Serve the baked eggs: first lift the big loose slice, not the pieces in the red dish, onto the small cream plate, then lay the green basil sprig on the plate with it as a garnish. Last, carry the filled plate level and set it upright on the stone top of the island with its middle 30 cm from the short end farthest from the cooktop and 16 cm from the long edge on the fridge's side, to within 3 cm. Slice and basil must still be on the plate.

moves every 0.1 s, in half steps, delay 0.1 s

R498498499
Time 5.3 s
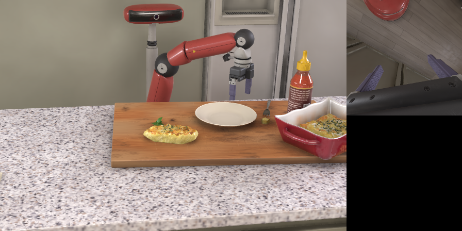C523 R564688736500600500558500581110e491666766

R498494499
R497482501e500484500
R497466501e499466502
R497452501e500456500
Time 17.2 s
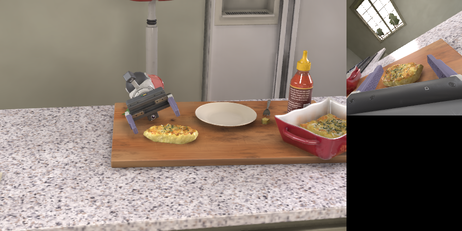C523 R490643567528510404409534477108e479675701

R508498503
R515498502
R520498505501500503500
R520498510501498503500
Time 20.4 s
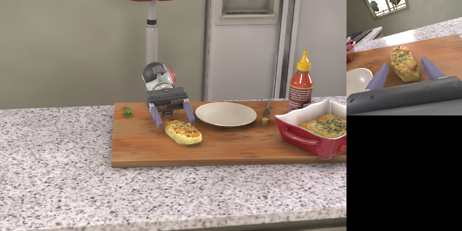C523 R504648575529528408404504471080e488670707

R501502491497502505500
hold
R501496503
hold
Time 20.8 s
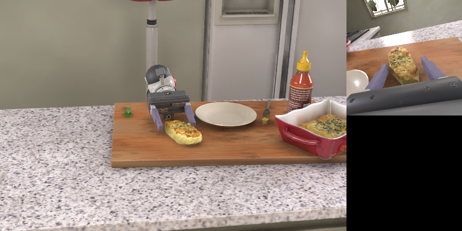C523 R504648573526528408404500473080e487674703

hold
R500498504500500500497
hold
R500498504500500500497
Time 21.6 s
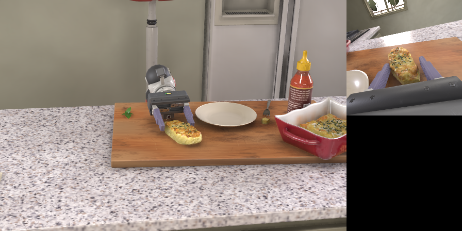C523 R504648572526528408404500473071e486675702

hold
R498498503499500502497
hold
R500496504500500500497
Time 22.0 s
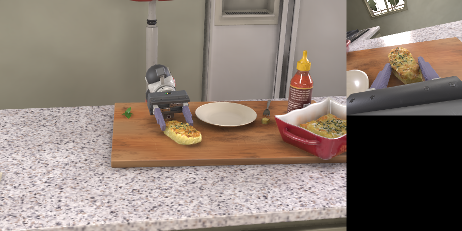C523 R504648573526528408404499472065e486675702

hold
R501498503500500500497
hold
R498498503498500499497
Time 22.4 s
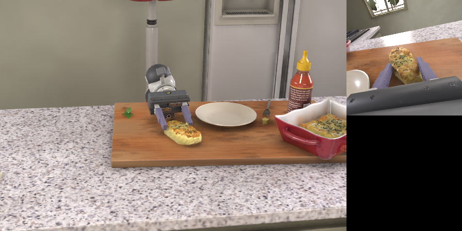C523 R504648573526528408404500472060e486675702

R498498503
R500498504500500500497
hold
R499500502500500500497
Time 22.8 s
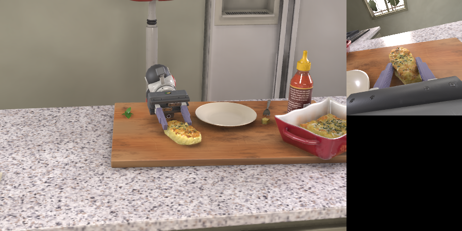C523 R504648573526528408404500472056e487674703

hold
R501498503500500500497
hold
R501498503500500500497
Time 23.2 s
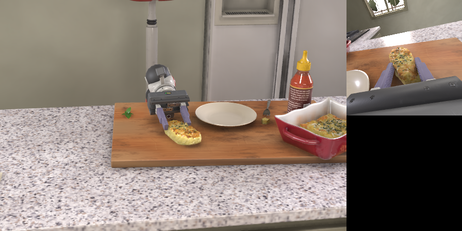C523 R504648573526528408404500472052e486675703

hold
R498500503500500500497
hold
R499496506
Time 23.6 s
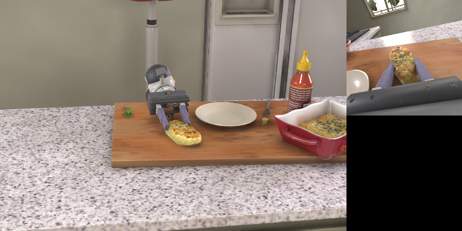C523 R504648573526528408404500472048e486675703

R497492517
R492486532
R488480549
R487476555
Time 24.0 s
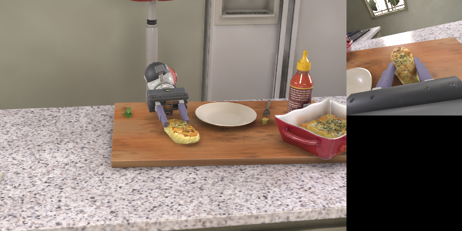C523 R503647576527528408404500472048e489670708

R486474553
R487480544
R490488527
hold
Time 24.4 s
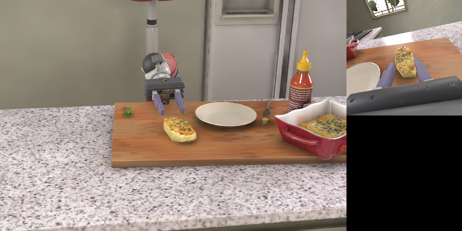C523 R500642586527528408404500472047e491659720

hold
R500498500500500500530
R503500492
R504504482500502500525
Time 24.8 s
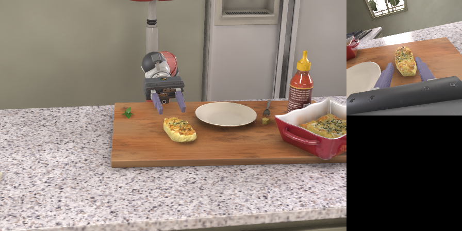C523 R500642586527528408404500472061e491658721

R508512472502504501500
R509514470504504500497
R509518470
R505522473503500499500
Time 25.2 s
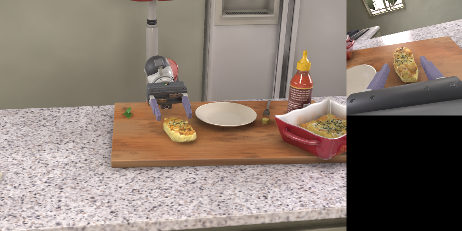C523 R502645580524530408403500475076e491664714

R508520476502498501500
R507516478503500502500
R505510489
R501504498500500500497
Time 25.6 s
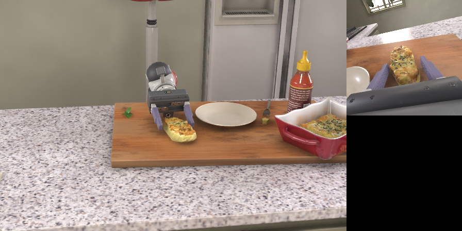C523 R503650574524533409403500474076e488672706

R501494506498500499497
hold
R499498502500500500491
hold
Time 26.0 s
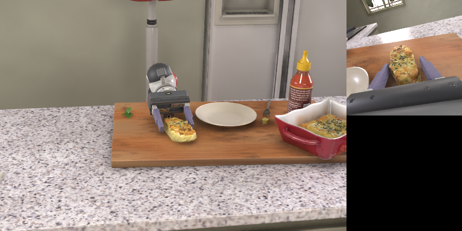C523 R504650574524532409403500474066e488673705

hold
hold
hold
R500498504500500500497
hold
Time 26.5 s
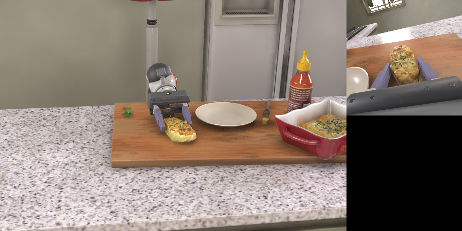C523 R504650574524533409403500474061e488673704

R501498503500500500497
hold
R499498502500500500497
hold
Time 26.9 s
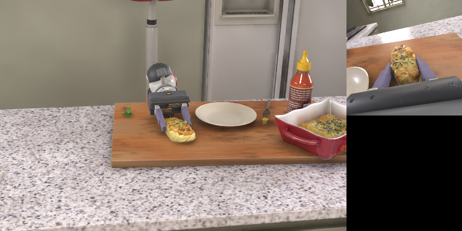C523 R504650574524533409403500474056e488673704

R498498503500500500497
hold
R500498504498500499497
R501498503
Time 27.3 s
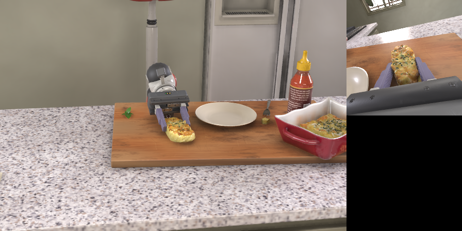C523 R503650574524533409403500474052e488673704

R501498503500500500497
hold
R500498504500500500497
R500498504
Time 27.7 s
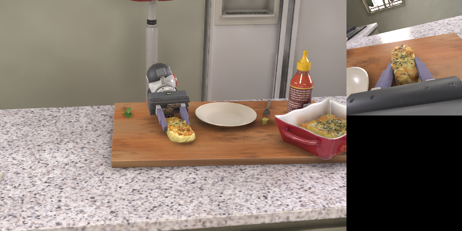C523 R504650574524533409403500474049e488673704

hold
hold
hold
R501498503500500500497
hold
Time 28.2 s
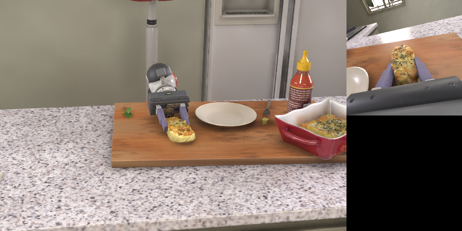C523 R504650574524533409403500474049e488673705

R498498503
hold
hold
R493496522
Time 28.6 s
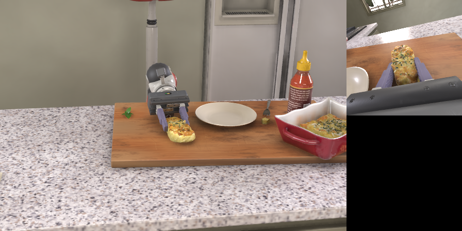C523 R504650574524533409403500474048e488673705

R488494542
R488492556
R488494554
R488482546
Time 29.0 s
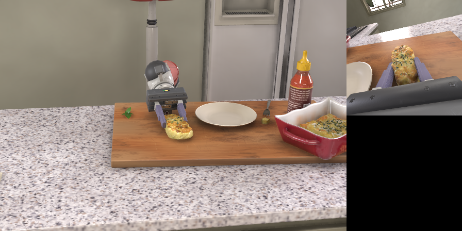C523 R502649581525532409403500474048e492663715

R489468540
R492458532
R494456525
R496470514
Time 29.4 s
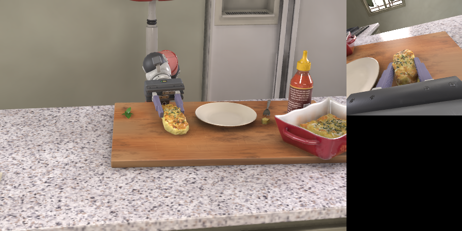C523 R500645589525533409403500474048e492657724

R499488506
hold
hold
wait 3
R498514503
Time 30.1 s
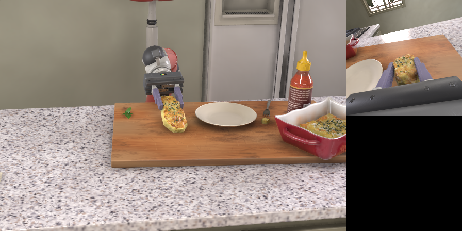C523 R499641590524533409403500474048e491657724

R499532506
R500540507
R500536507499500502520
R498522503
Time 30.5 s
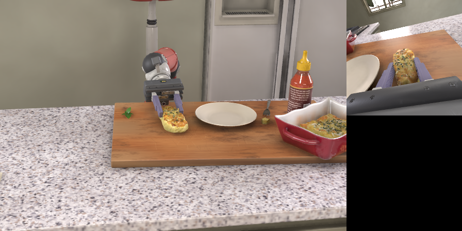C523 R499648591524532409403500474048e492655727

hold
hold
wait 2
R502498497504498500500
R504500490511496502500
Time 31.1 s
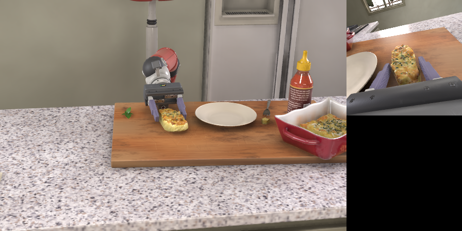C523 R499650591524533409403500474068e492654729

R502504485512496503500
R502504485512498503500
R504502486512498503500
R505502489510498504500
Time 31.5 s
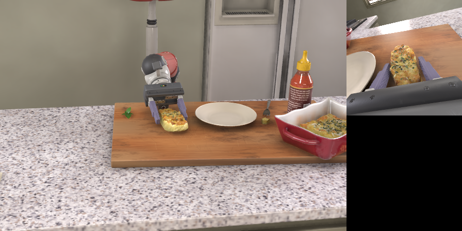C523 R500651588526540412404500472068e491659721

R500502496505498503500
R499498502502498501500
hold
R501498503500500500492
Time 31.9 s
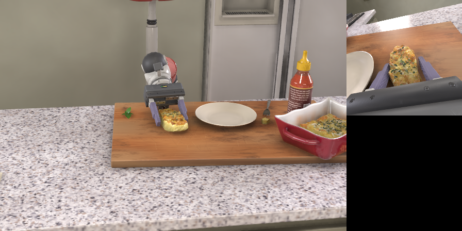C523 R500651586526545415404500471068e490663715

hold
hold
R499498502
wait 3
R501498503500500500497
hold
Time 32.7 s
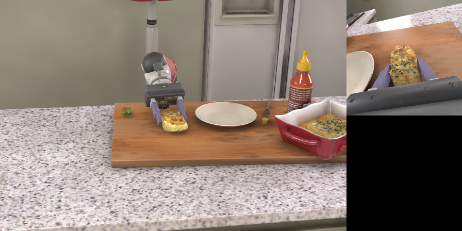C523 R501651586526545415404500471060e490663714

hold
R498498503500500500497
hold
R499498502500500500497
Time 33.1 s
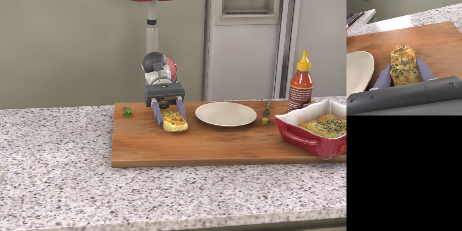C523 R501651586526545415404500471055e490663714

hold
R501498503500500500497
hold
hold
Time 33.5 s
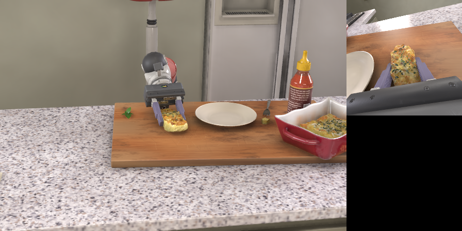C523 R501651586526546415404500471052e489664714

R499486509498500499497
R497466520
R496452528
R497450536
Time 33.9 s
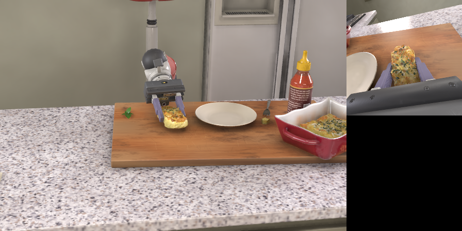C523 R501648588526545415404500471051e489663715

R498464529
R499478516500500500500
R500494504
hold
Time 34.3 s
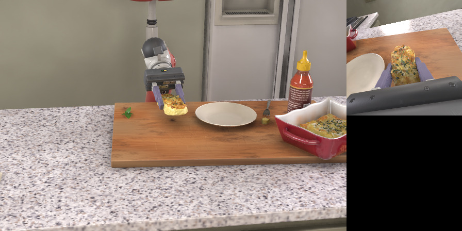C523 R500642592526545415404500471051e488661717

hold
hold
R526496507498496499500
R557496510498494499500
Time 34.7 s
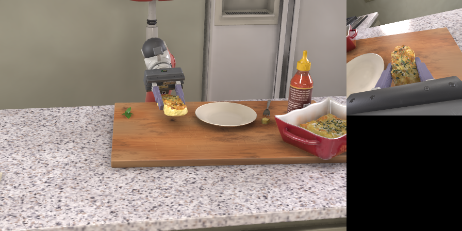C523 R500642592526545415404500471051e488661717

R589496516497490501500
R603496520497488501500
R609494521496488500500
R606494519497488498500
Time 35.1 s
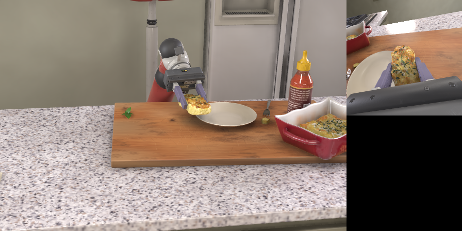C523 R519642595533544416407500464051e494661719

R587496516498490499500
R561496512498492499500
R531496510
hold
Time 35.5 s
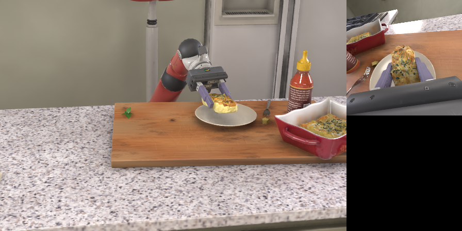C523 R536641598538542418409500458051e500663718

R499496502
hold
R499498502
hold
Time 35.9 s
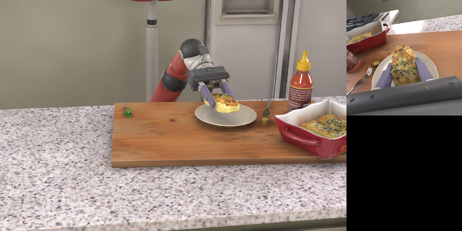C523 R536641598538542418409500458051e500663718

hold
hold
R499508502503500502500
R501518503507500504500
R502524501508498505500
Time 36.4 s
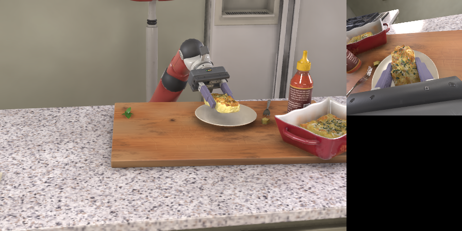C523 R536642598538543418409500458051e500664718

R501522503508498503500
R499522502508498503500
R502520504508500503516
R502512501
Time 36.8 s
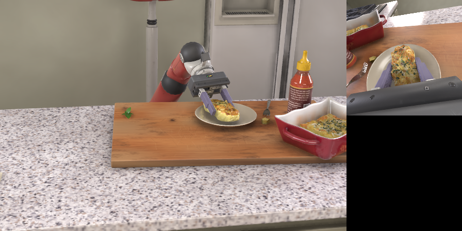C523 R537647597538549422410500457051e500665715

R499504502502500501500
hold
hold
hold
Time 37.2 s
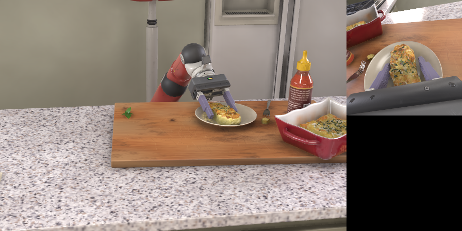C523 R537649597537552423410500457067e500667714

R494474517497500498500
R486452534494500499503
R466430552496504500500
R444434552498508499496
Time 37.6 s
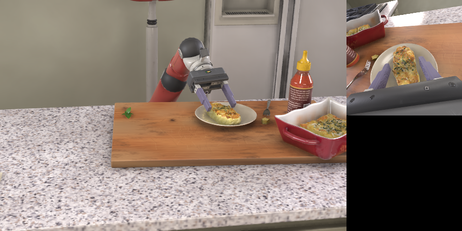C523 R535643601537549421410500457070e499663718

R408462537503516499500
R380496519504524500495e490464550
R366516506503530502500e491468549
R364518507502532501496e488472546
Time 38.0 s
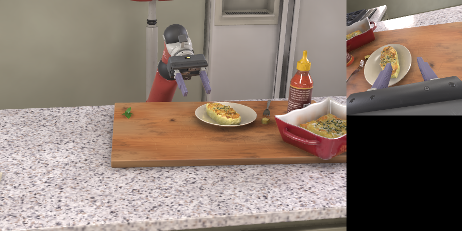C523 R514637607527551418405500469061e496655728

R361516508499530502500
R364516507497530501496
R369516506498530499500
R380514508500528500500
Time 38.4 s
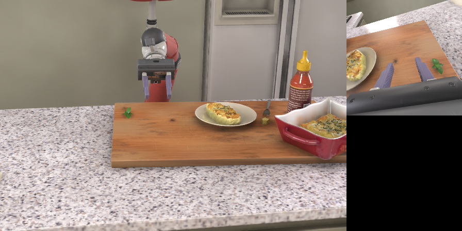C523 R486641609508550414400500490053e493650737

R404510506500522500500
R435506506500514500500
R466502505500508500500
hold
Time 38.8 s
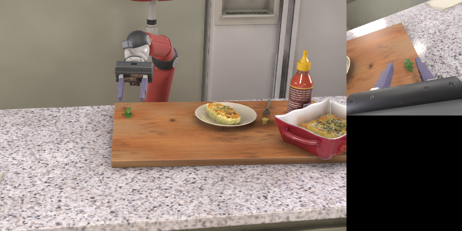C523 R468644609497550413400500504053e490649738

hold
hold
R500512493497502501478
R502528482494504501470
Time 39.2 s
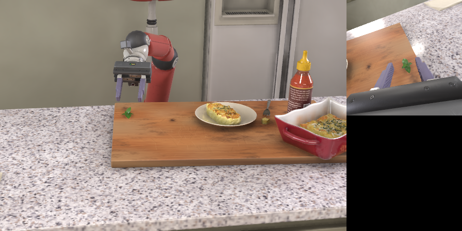C523 R468644609496550413400500505053e490649738

R503536480494504501500
R500530488
R498516496497502501500
hold
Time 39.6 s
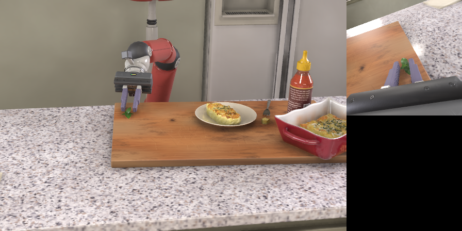C523 R468651606493547412400500507023e492649738

hold
hold
R501498503500500500497
R501498503500500500496
hold
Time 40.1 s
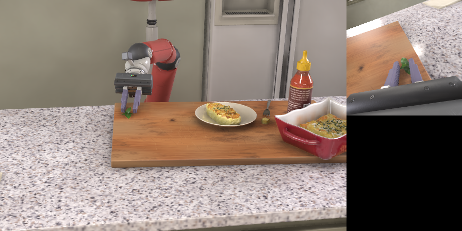C523 R468651605493547412400500508021e492649738

R499498502500500500497
hold
R499498502500500500497
hold
